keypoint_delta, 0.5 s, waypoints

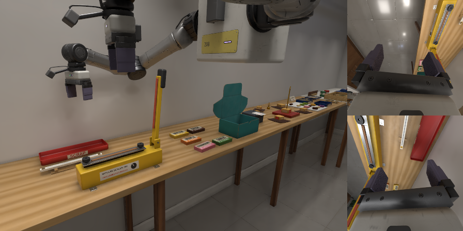R -395 155 844, 0 100 -1, -86 0 51, 94. L -125 19 500, 0 100 0, -43 0 91, 94. Base. Camera 461, 0 27 96, 100 -1 0

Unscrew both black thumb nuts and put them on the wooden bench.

R500500501500500500500500500 L500500501 B589519485
